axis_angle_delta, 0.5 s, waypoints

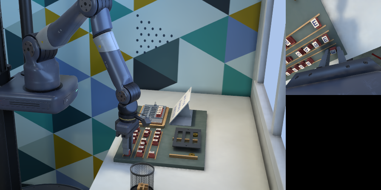R 462 -197 39, -1 0 -100, -20 -98 0, 25. Base. Camera 736 -1555 785, -15 92 -36, 99 17 2

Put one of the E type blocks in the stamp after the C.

position: 0.1 0.0 -0.3; rotation: 0.80 -0.60 -0.04 0.5; gripper: 1.1
base: 0.0 0.0 0.0
